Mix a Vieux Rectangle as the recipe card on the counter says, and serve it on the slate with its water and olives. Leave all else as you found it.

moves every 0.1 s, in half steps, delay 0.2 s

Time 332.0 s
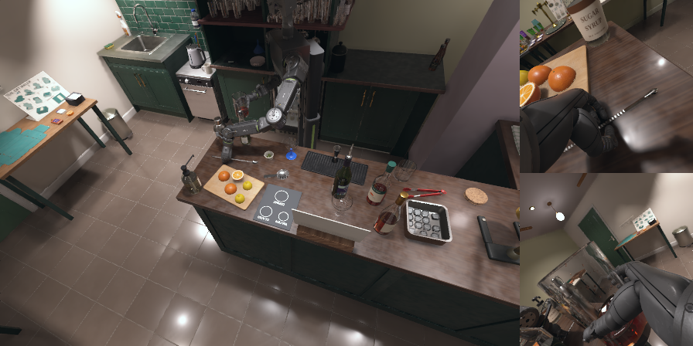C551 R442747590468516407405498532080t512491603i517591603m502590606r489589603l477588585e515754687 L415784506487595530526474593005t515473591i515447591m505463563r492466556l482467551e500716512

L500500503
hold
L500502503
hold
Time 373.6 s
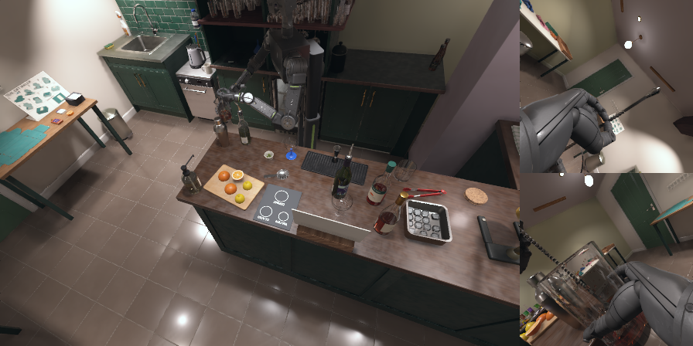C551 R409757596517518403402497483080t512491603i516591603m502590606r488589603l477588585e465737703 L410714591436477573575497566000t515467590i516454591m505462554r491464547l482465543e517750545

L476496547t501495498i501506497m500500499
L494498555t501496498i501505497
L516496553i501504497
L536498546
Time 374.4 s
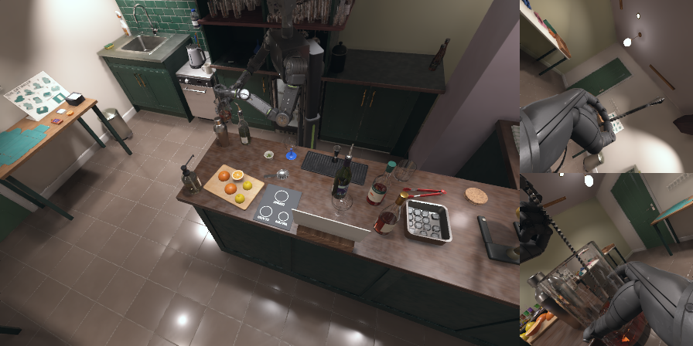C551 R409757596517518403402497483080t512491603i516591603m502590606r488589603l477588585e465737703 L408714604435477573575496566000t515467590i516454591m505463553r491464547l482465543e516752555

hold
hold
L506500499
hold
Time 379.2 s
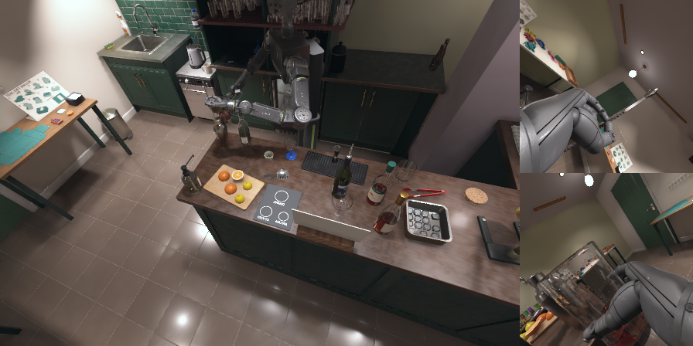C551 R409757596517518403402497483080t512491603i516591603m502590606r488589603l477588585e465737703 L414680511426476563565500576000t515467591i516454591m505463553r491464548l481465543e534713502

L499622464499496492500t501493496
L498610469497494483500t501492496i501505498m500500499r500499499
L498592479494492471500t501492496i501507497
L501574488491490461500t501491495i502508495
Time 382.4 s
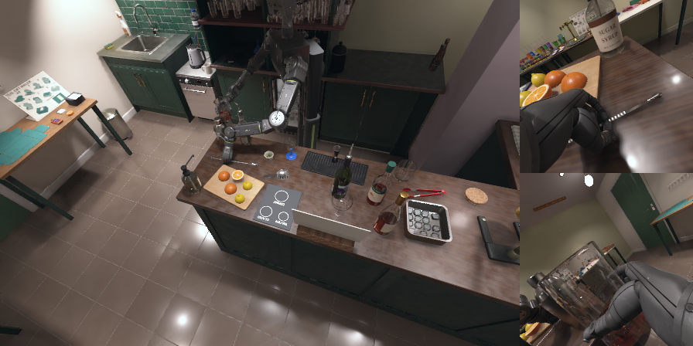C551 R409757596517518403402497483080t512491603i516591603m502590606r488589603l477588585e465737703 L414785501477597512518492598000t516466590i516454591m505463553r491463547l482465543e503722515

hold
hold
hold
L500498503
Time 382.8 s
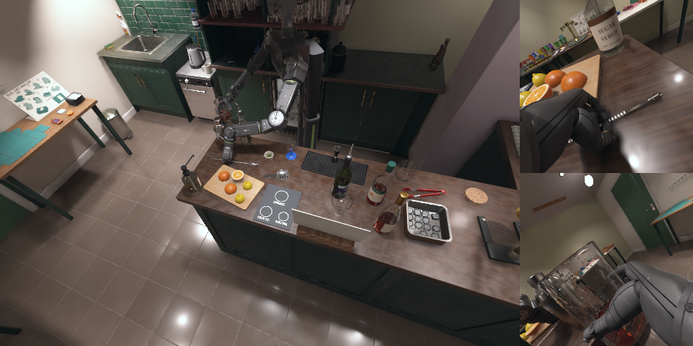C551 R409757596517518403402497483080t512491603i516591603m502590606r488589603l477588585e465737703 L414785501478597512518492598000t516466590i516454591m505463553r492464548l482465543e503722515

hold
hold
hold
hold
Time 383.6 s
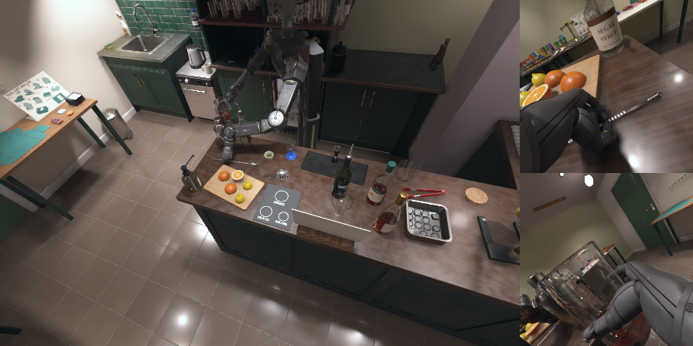C551 R409757596517518403402497483080t512491603i516591603m502590606r488589603l477588585e465737703 L414785502477597512518492598000t516466590i516454591m505463553r492464548l482465543e502722515

hold
hold
hold
hold
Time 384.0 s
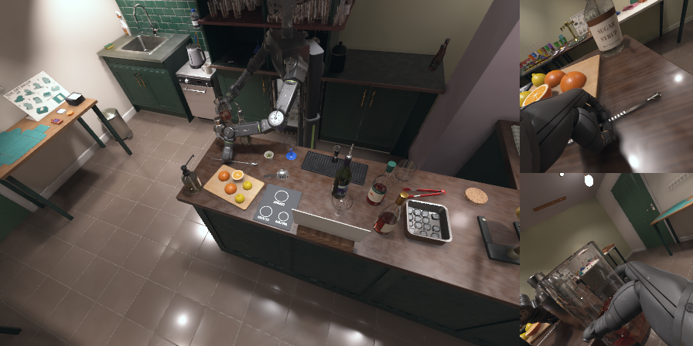C551 R409757596517518403402497483080t512491603i516591603m502590606r488589603l477588585e465737703 L414785502477597512518492598000t516466590i516454591m505463553r492464548l482465543e502722515

R498488506500504500500 Lt500498499i500503498
R491476509500506500500 Lt500499500i500501500
R478452516500512500500 Lt500501500i500499500
R465430524500518500500 Lt500502500i500498500
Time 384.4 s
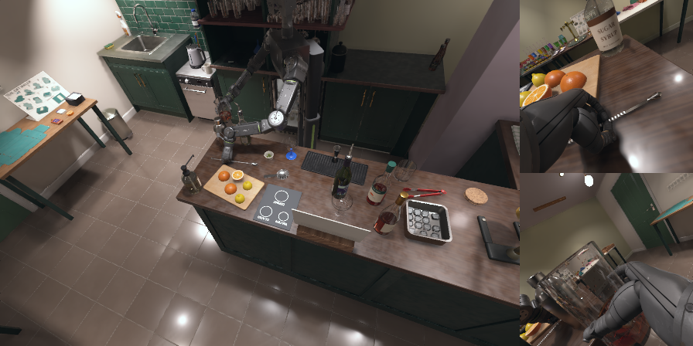C551 R409757596516518403401498484080t512491603i516591603m502590606r488589603l477588585e465737704 L414785501477597512518492598000t515467591i516454591m505463553r492464548l482465543e502722515

R454408533500522500500 Lt500502500i500498500
R446394537500524500500e458442531 L503496502t500503500i500497500
R441384541499522502500e452430532 L503486502t500508500i499493500m500501503r500501502l500501501
R438380541499520502500e449422530 L503472502t500509501i499492500m500500505r500502503l500500503
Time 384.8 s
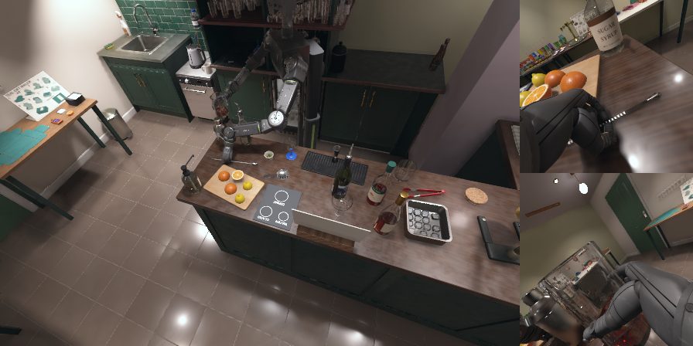C551 R402746600506518402400498494080t512491603i516591603m502590606r488589603l477588585e461731708 L414785501477597512518492598000t515469591i516451592m505463553r492464548l482465543e502722515

R437380543497516500500e452418529 L503450500500502503500t499507500m500500505r500501505l500501503
R438380544498514499500e454414526 L501430498503504507500m500500505l501502503
R440380545498514499500e460412525 L499406494507508517500m500500504r500500503l501502503
R442378547499514502500e465412521 L497388493510514530500l500501503
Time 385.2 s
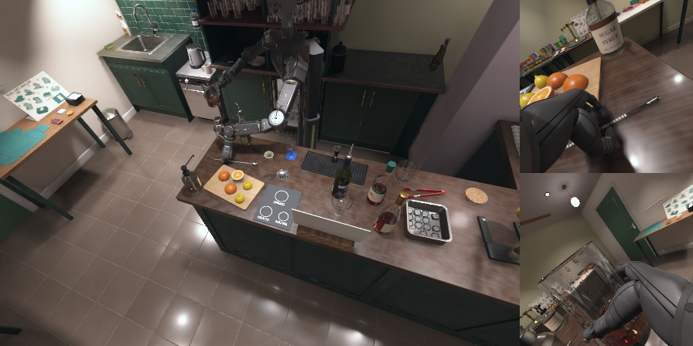C551 R391727607495518402400498505080t512491603i516591603m502590606r488589603l477588585e453717714 L414780502477597512519492598011t515477591i515443592m505463558r492466552l482466546e504720513

R443378545499516502500e468414516 L496372495513518544500m500500502r500500502
R445380544499516502500e475418517 L492364501512522551500
R451388541499518502500e479428509 L489370512510524551500l500500501
R459400537499518502500 L488386521506524546500r500500501
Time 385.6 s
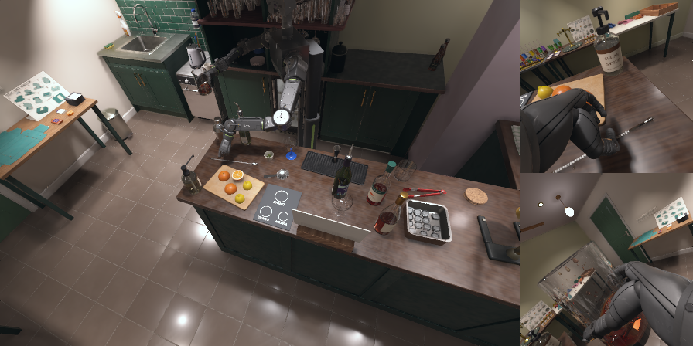C551 R380707614486517402401498513080t512491603i516591603m502590606r488589603l477588585e448703718 L412761501461590520528491596012t514478591i515443592m505463562r492466554l482467549e513713505

R470424528498514499500 L489412519504518535500
R480446520498510499500 L495440514502512524500
R492470511500506500500 L498466506502508514500
R498484506
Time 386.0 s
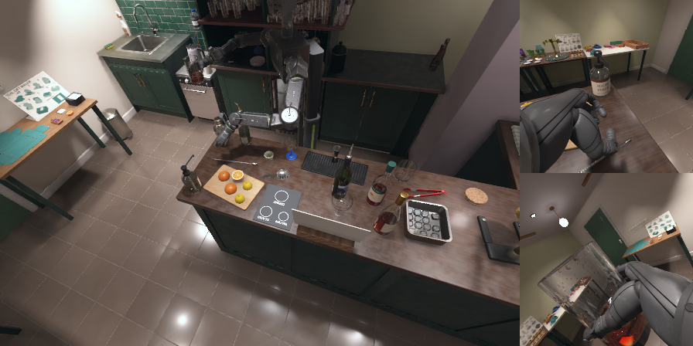C551 R373692620478517404403499523080t512491603i516591603m502590606r488589603l477588585e446694719 L409743504444578529541496591012t514478591i515443592m505463562r492466556l482467550e519709501

hold
hold
hold
hold
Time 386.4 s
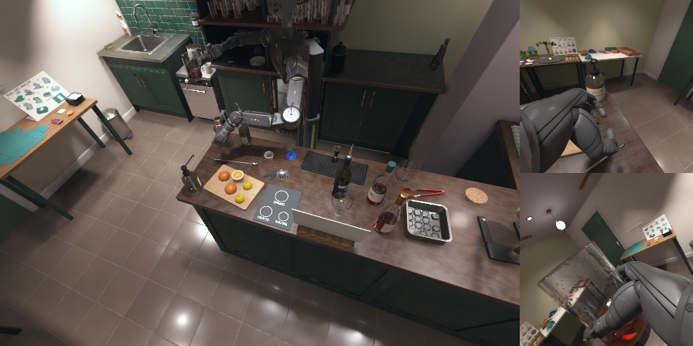C551 R372689621476517404403498524080t512491603i516591603m502590606r488589603l477588585e446694719 L409740504441575531543497590012t514478591i515443592m505463562r492466556l482467550e520709501

B500500501
B501500506
B502499515
B504497525
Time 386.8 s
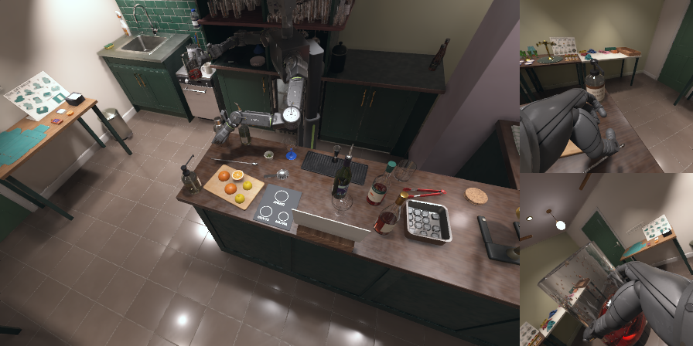C551 R372689621476517404403498524080t512491603i516591603m502590606r488589603l477588585e445694718 L409740504441575531543497590012t514478591i515443592m505463562r492466556l482467550e521709501

L503498500 B505497536
B506496545
B507496554
B509495561
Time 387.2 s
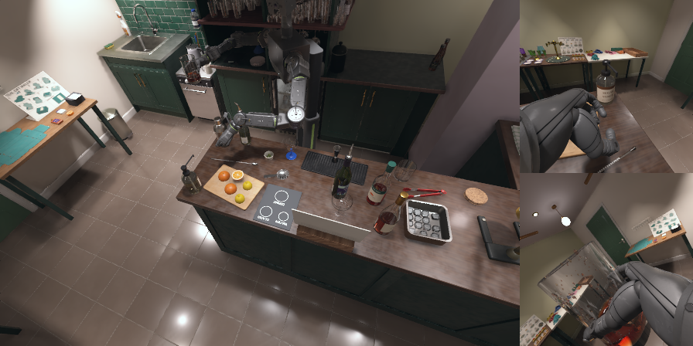C551 R371690607484517403401498516080t512491603i516591603m502590606r488589603l477588585e434694710 L418740494439575526535497594012t514478591i515443592m505463562r492466556l482467550e531709501

B510495568
B510494573
B511494577
B512493580
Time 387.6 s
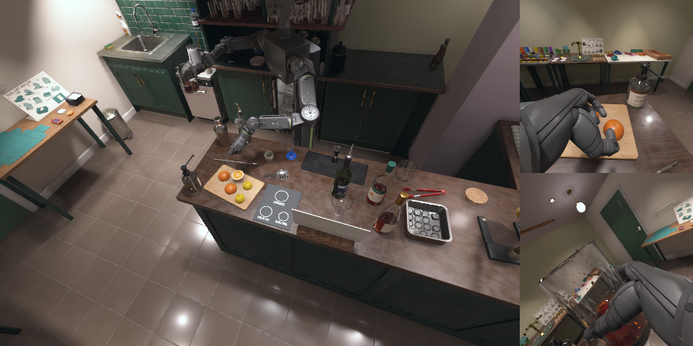C551 R373689577503517401400498497080t512491603i516591603m502590606r488589603l477588585e415694689 L440740475435575514517497598012t514478591i515443592m505463562r492466556l482467550e552709503

B512493581
B511494582
B511494581
B511494578
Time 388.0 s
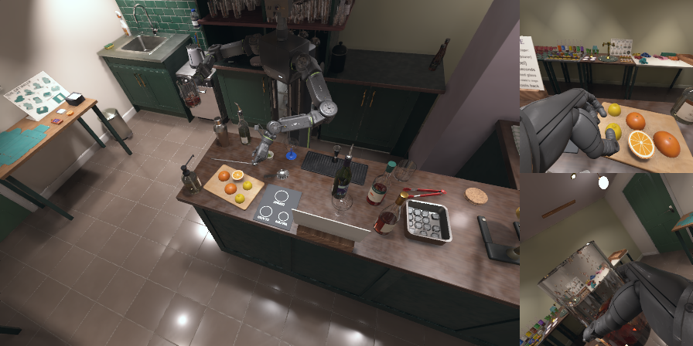C551 R383690541526517405404498474080t512491603i516591603m502590606r488589603l477588585e398694659 L473740458434575498493497600012t514478591i515443592m505463562r492466556l482467550e575709511

B511494574
B510495569
B509495563
B508495555
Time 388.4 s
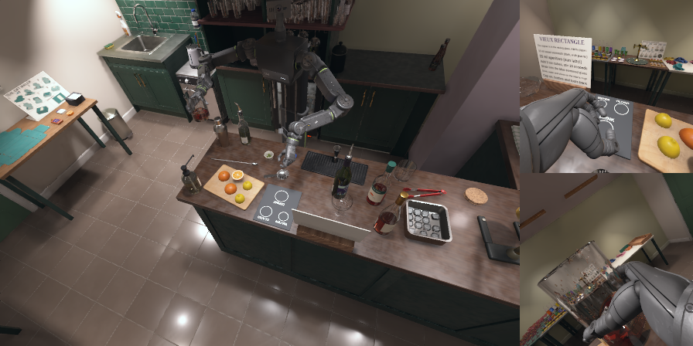C551 R402689510547517413412498452080t512491603i516591603m502590606r488589603l477588585e389694629 L508740449436575483471497596012t514478591i515443592m505463562r492466556l482467550e594709524

B506496547
B505497538
B504498529
B503498518
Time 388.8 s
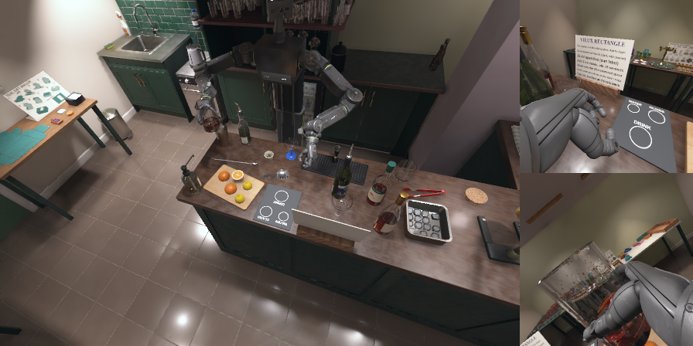C551 R418690491560517422421498439080t512491603i516591603m502590606r488589603l477588585e387694609 L532740447439575473456497590012t514478591i515443592m505463562r492466556l482467550e605709534

B501499508
hold
hold
hold
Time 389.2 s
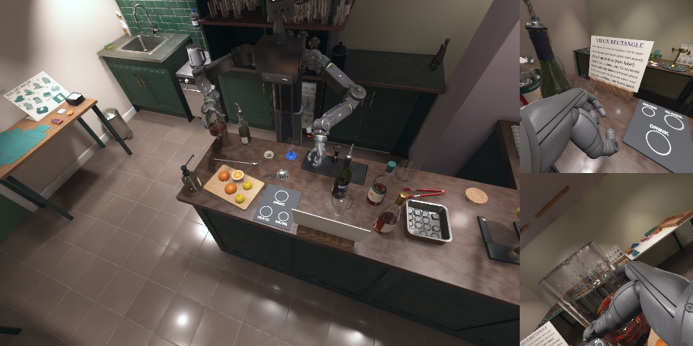C551 R424690486563517425424498436080t512491603i516591603m502590606r488589603l477588585e387694604 L540740448441575470452497588012t514478591i515443592m505463562r492466556l482467550e608709537

hold
hold
hold
hold
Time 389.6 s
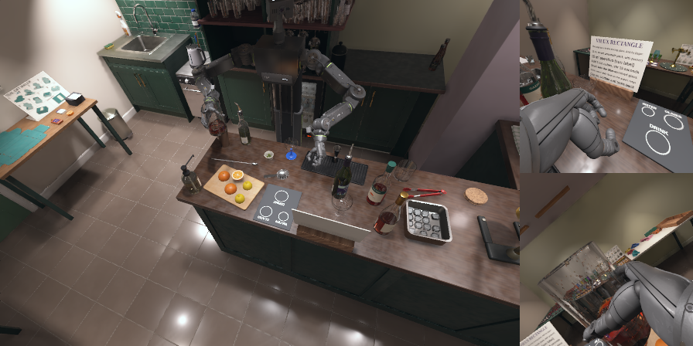C551 R423689486563517424424498436080t512491603i516591603m502590606r488589603l477588585e387694604 L540740448441575470452497588012t514478591i515443592m505463562r492466556l482467550e607709537

hold
hold
hold
hold
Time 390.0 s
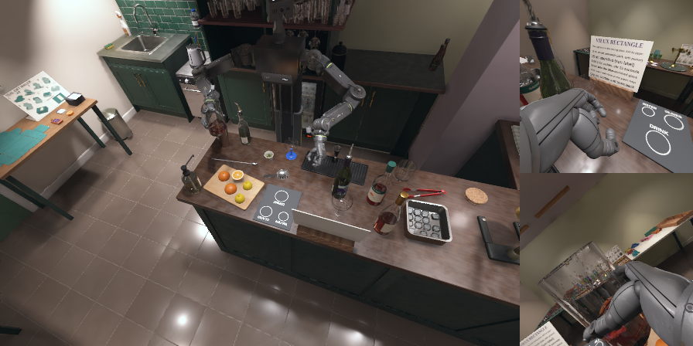C551 R423689486563517424424498436080t512491603i516591603m502590606r488589603l477588585e387694604 L540740448441575470452497588012t514478591i515443592m505463562r492466556l482467550e607709537

hold
hold
hold
hold
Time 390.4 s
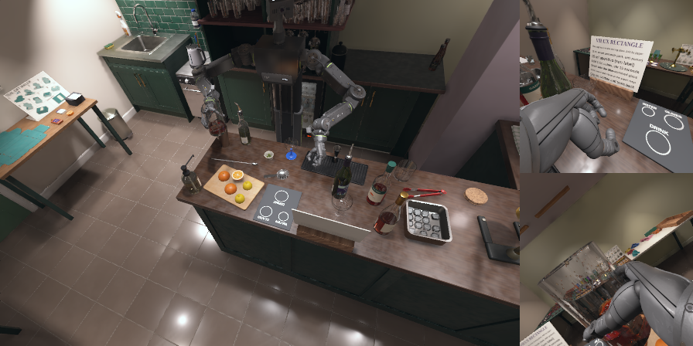C551 R423689486563517424424498436080t512491603i516591603m502590606r488589603l477588585e387694604 L540740448441575470452497588012t514478591i515443592m505463562r492466556l482467550e607709537

hold
hold
hold
hold
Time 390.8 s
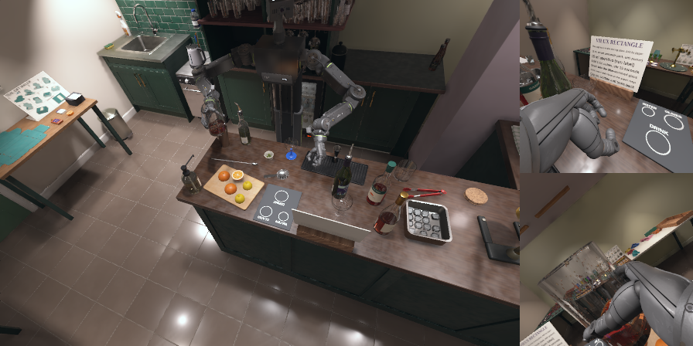C551 R423689486563517424424498436080t512491603i516591603m502590606r488589603l477588585e387694604 L540740448441575470452497588012t514478591i515443592m505463562r492466556l482467550e607709537

hold
hold
hold
hold
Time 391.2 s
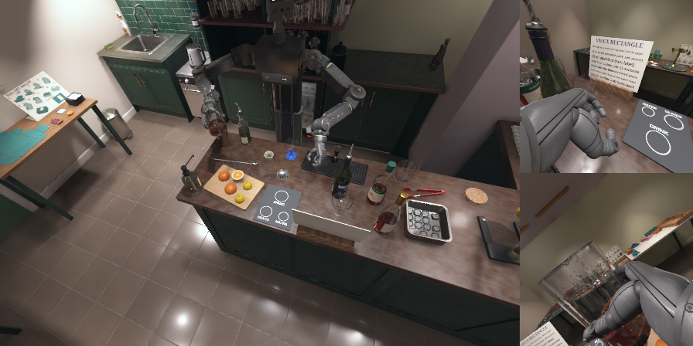C551 R423689486563517424424498436080t512491603i516591603m502590606r488589603l477588585e387694604 L540740448441575470452497588012t514478591i515443592m505463562r492466556l482467550e607709537

hold
hold
hold
hold
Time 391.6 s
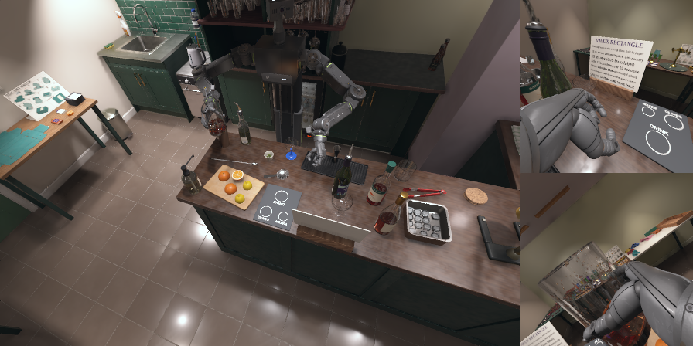C551 R423689486563517424424498436080t512491603i516591603m502590606r488589603l477588585e387694604 L540740448441575470452497588012t514478591i515443592m505463562r492466556l482467550e607709537

hold
hold
hold
hold
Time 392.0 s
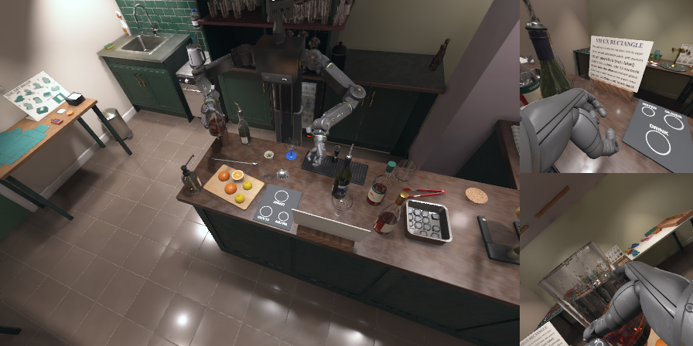C551 R423689486563517424424498436080t512491603i516591603m502590606r488589603l477588585e387694604 L540740448441575470452497588012t514478591i515443592m505463562r492466556l482467550e607709537

hold
hold
hold
hold
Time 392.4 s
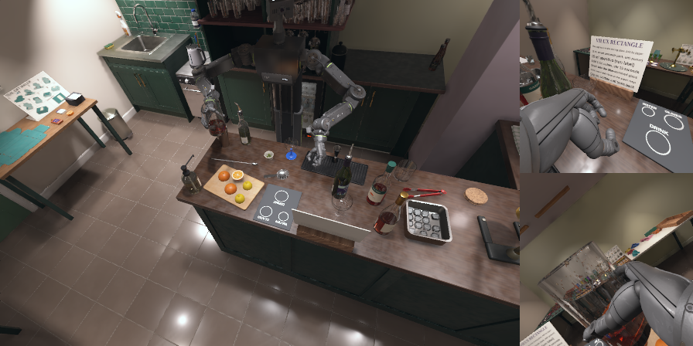C551 R423689486563517424424498436080t512491603i516591603m502590606r488589603l477588585e387694604 L540740448441575470452497588012t514478591i515443592m505463562r492466556l482467550e607709537

hold
hold
hold
hold
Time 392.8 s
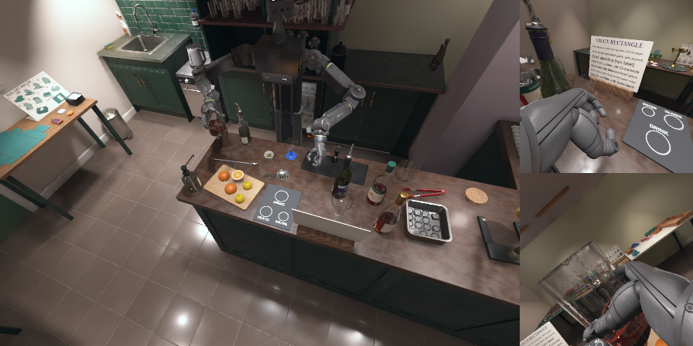C551 R423689486563517424424498436080t512491603i516591603m502590606r488589603l477588585e387694604 L540740448441575470452497588012t514478591i515443592m505463562r492466556l482467550e607709537

hold
hold
hold
hold
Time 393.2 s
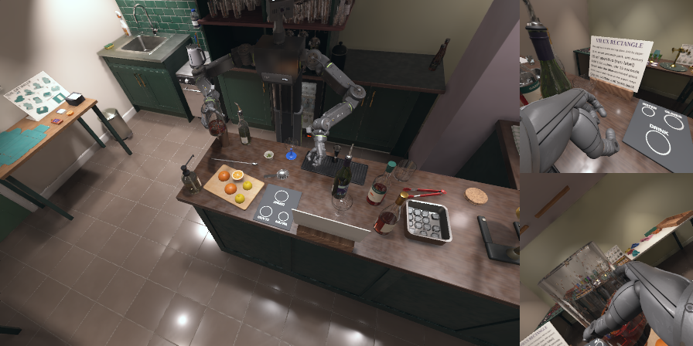C551 R423689486563517424424498436080t512491603i516591603m502590606r488589603l477588585e387694604 L540740448441575470452497588012t514478591i515443592m505463562r492466556l482467550e607709537

L499498504
L490504507499504494500t500506500i499494500
L473514513498508489500
L445532522498516476500
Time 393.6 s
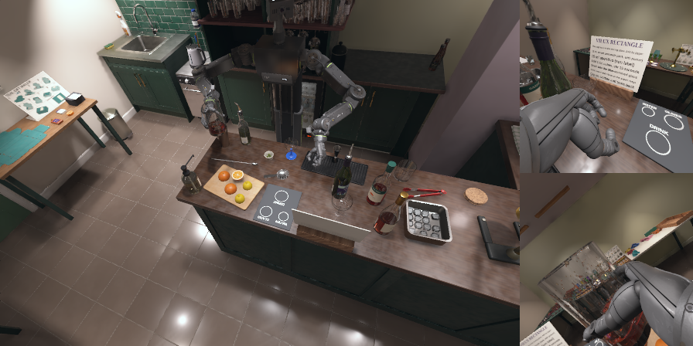C551 R423689486563517424424498436080t512491603i516591603m502590606r488589603l477588585e387694604 L539740448441575470452497588013t514478591i515443592m505463562r492466556l482467550e607709537

L416548528499524464500
L389562533500530456500
L373568539504534451500
L365570540506534450500e385532451
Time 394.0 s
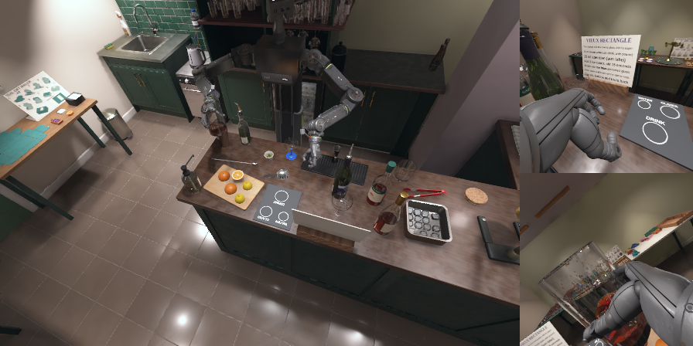C551 R423689486563517424424498436080t512491603i516591603m502590606r488589603l477588585e387694604 L530746451450583475461504592021t514484591i514437592m505463562r492466556l482467550e599714533

L362568541511534451500e372524452
L360568539512534452500e361516456
L360564539516532455500e351512464
L367560537515530459500e348506474
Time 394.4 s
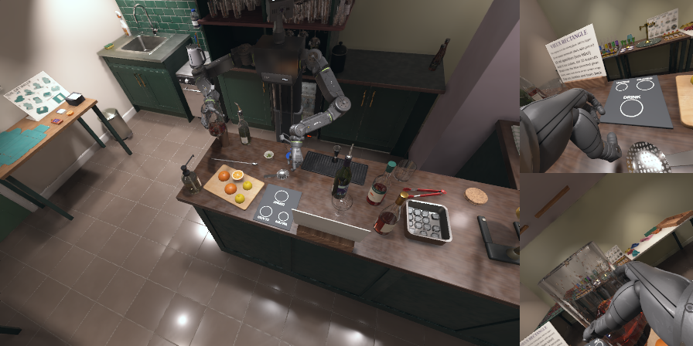C551 R423689486563517424423498436080t512491603i516591603m502590606r488589603l477588585e387694604 L508759458472595487482508598021t514484591i514437592m505463562r492466556l482467550e579719526

L378554535514526463500e356500484
L406540528510520473500
L436526520509514481500
L467512511504508491500
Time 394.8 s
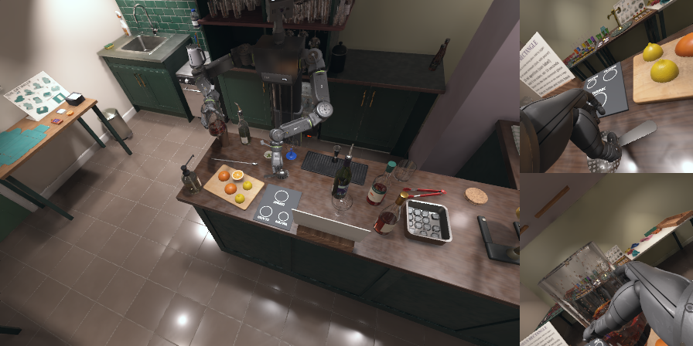C551 R423690486563517424423498436080t512491603i516591603m502590606r488589603l477588585e387694604 L487770464494600498500502600021t514484591i514437592m505463562r492466556l482467550e556719522

L488504506
hold
hold
hold
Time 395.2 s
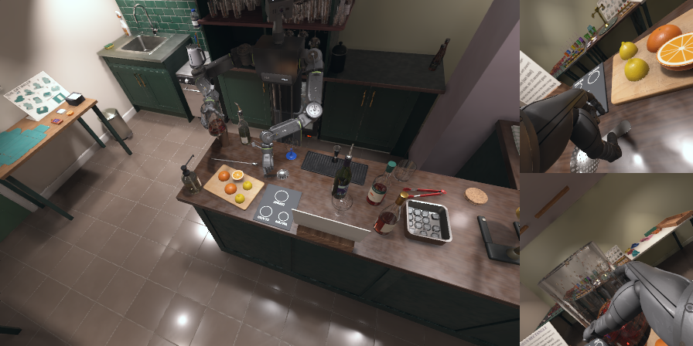C551 R423689486563517424424498436080t512491603i516591603m502590606r488589603l477588585e387694604 L480773466500600501505499600021t514484591i514437592m505463562r492466556l482467550e550719523

L503498502
hold
hold
L508498503
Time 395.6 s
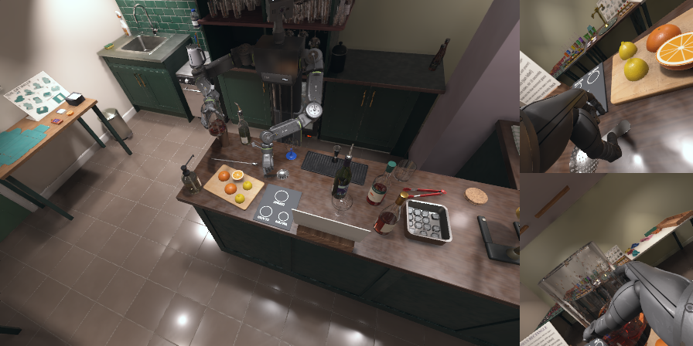C551 R423690486563517424424498436080t512491603i516591603m502590606r488589603l477588585e387694604 L480773466500600501505499600021t514484591i514437592m505463562r492466556l482467550e550719523

hold
hold
hold
hold
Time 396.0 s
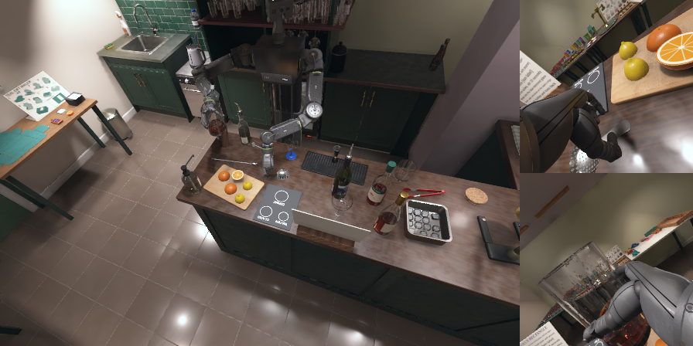C551 R423689486563517424424498436080t512491603i516591603m502590606r488589603l477588585e387694604 L481773466500600501505499600021t514484591i514437592m505463562r492466556l482467550e551719523

hold
hold
Rt499537500i501472504m502482501
hold
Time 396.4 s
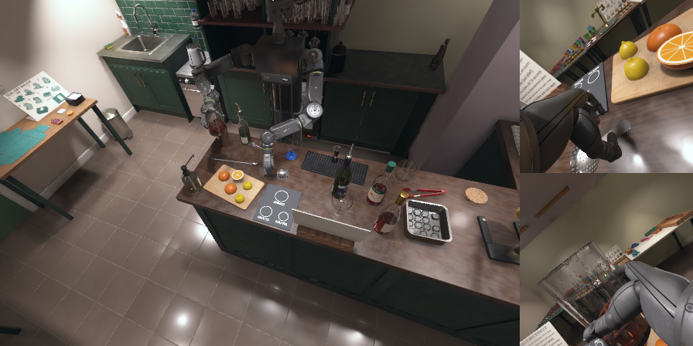C551 R423690486563517424424498436080t512491603i516591603m502590606r488589603l477588585e387694604 L481773466500600501505499600021t514484591i514437592m505463562r492466556l482467550e551719523

hold
hold
L504506501
L506518499
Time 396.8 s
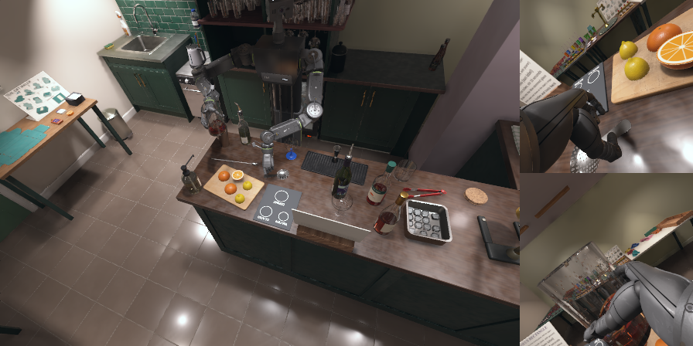C551 R423689486563517424424498436080t511491603i517590603m503590606r489589603l477588585e387694604 L481773466500600501505499600021t514484591i514437592m505463562r492466556l482467550e551719523

L506536499500498500500
L506548499
Rt502537500i500473504 L504548501
L506540502
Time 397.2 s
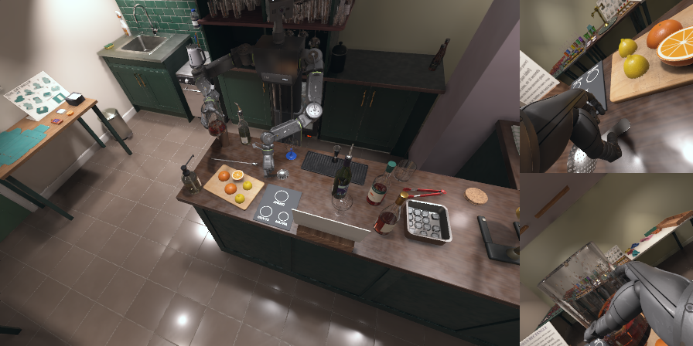C551 R423689486563517424424498436080t511491603i517590603m503590606r489589603l477588585e387694604 L481777465500600501504499600021t514484591i514437592m505463562r492466556l482467550e549721524

L505530504
L503520502
L503512502
hold
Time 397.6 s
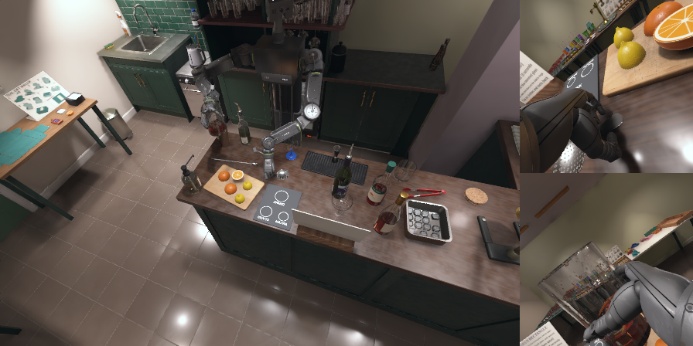C551 R423689486563517424424498436080t511491603i517590603m503590606r489589603l477588585e387694604 L481784465500600501504499600021t514484591i514437592m505463562r492466556l482467550e548723526

hold
hold
hold
L503500502
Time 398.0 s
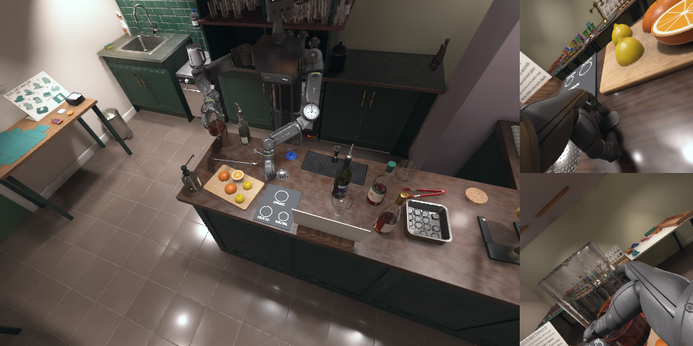C551 R423689486563517424424498436080t511491603i517590603m503590606r489589603l477588585e387694604 L481785465500600501504499600021t514484591i514437592m505463562r492466556l482467550e547723526

hold
hold
L503502502i500500499
hold
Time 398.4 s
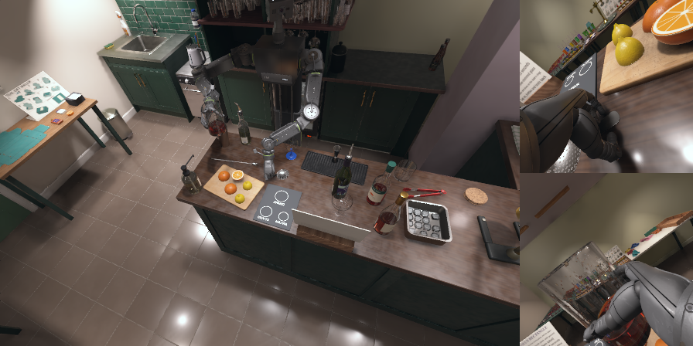C551 R423689486563517424424498436080t511491603i517590603m503590606r489589603l477588585e387694604 L481785465500600501504499600021t514484591i514437592m505463562r492466556l482467550e547723526

Lt500497500i500503500
Lt500495500i500504501
hold
Rt503537500 Li500504501
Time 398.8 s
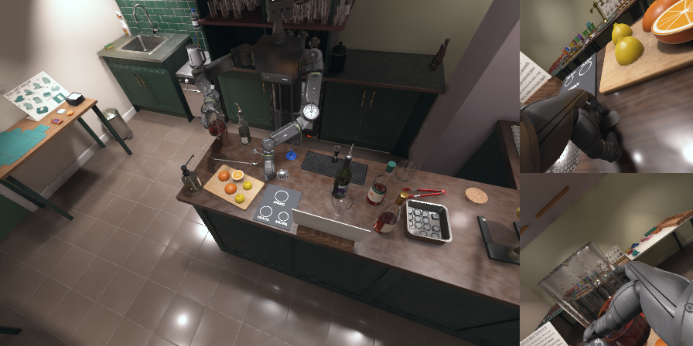C551 R423689486563517424424498436080t511491603i517590603m503590606r489589603l477588585e387694604 L481785465500600501504499600019t514483591i514438591m505463562r492466556l482467550e547723526

Lt500498500i500504501
Lt500498500i500504501
Lt500498500i500505501
Lt501497500i501505501
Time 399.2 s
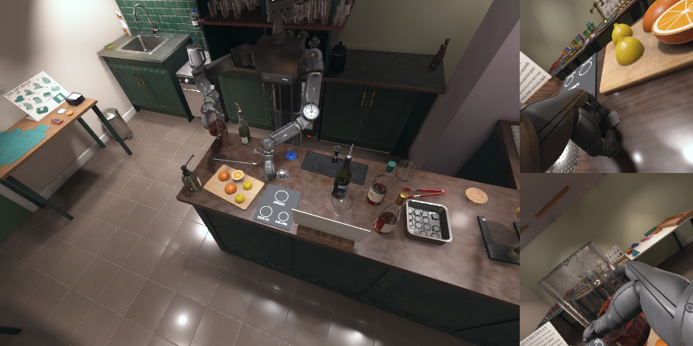C551 R423690486563517424424498436080t512491603i517591603m503590606r489589603l477588585e387694604 L481785465500600501504499600013t514479591i514443591m505463562r492466556l482467550e547723526

Li501505500
L504502505t500500499i500501499
Lt500497498i500503498m500500498r500500498l501500499
Lt500494497i501506497m500500497l501500498
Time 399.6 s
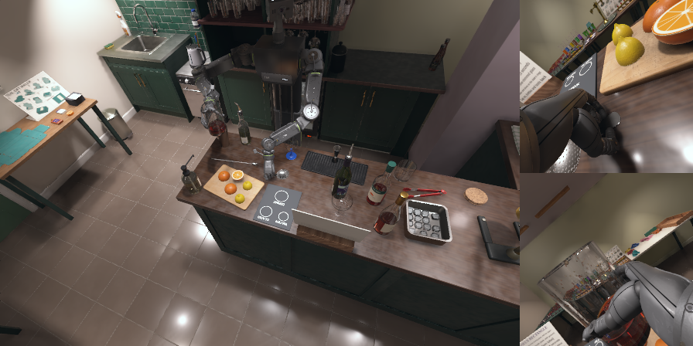C551 R423689486563517424424498436080t512491603i517591603m503590606r489589603l477588585e387694604 L481785465500600501504499600009t515477591i515447592m505463562r492466556l482467550e547723526

Lr500500497
Lt500493498i501507498m500500497l501500498
L503500502m500500497r500500498l501500498
Lt501496499i501506499r500500498
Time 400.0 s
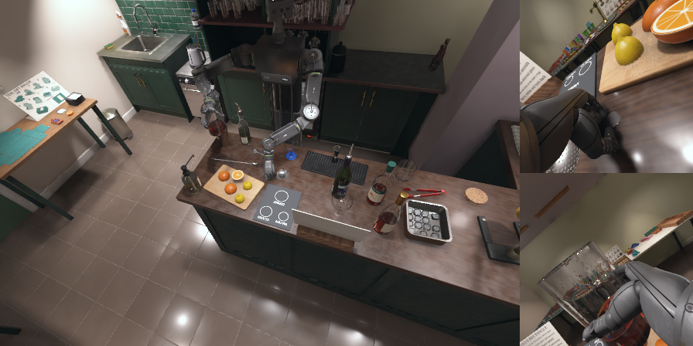C551 R423689486563517424424498436080t512491603i517591603m503590606r489589603l477588585e387694604 L481785465500600501504499600008t514476589i515447590m505463560r492466553l482467548e547723526

Lt501498499i501504499m500500497r500500498l500500498
hold
hold
L503496502501500506500i500504499m500500501r500499499l500499500
